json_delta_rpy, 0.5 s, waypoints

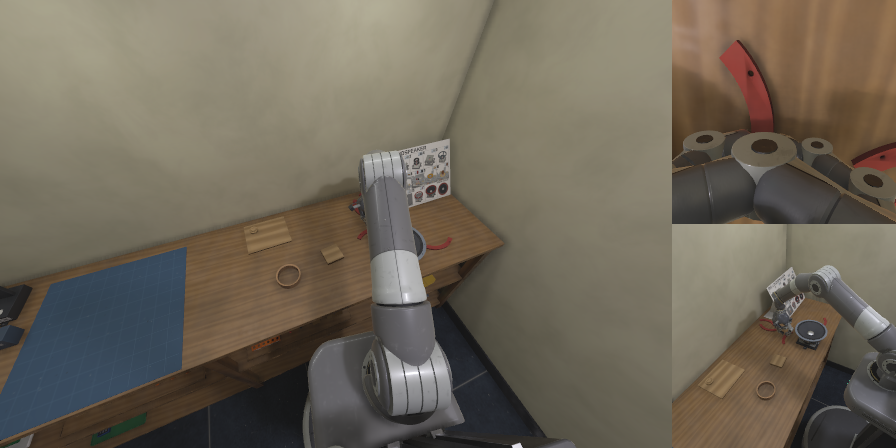R 694 -155 33, -8 -1 -100, 98 17 -8, 8, tips 0 -33 169, 30 -52 59, 0 -2 169, -30 -53 56. Base. Camera 16 141 865, 64 -13 -75, -20 -98 0

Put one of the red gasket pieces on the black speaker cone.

{"arm": {"position": {"x": -1.6, "y": -0.8, "z": -8.5}, "rotation": {"roll": -0.4, "pitch": 3.6, "yaw": 0.0}, "thumb": {"thumb_x": 0.0, "thumb_y": 0.0, "thumb_z": -1.1}, "index": {"index_x": 0.0, "index_y": 2.4, "index_z": -4.3}, "middle": {"middle_x": 0.0, "middle_y": -0.5, "middle_z": -0.4}, "ring": {"ring_x": 0.0, "ring_y": 2.6, "ring_z": -4.4}}}
